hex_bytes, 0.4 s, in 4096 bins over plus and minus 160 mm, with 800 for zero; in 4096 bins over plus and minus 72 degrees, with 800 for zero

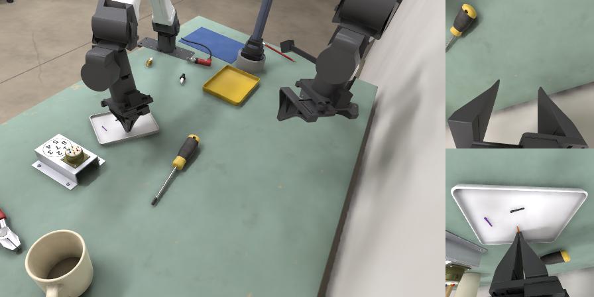R -160 537 557, 25 94 -24, 71 -1 70, 3. L 220 389 502, -7 99 -8, 93 10 36, 75. Camera 555, 11 71 69, 99 -15 0

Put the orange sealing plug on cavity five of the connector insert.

8068097ED7FB8087FFFFF800800800800800800000
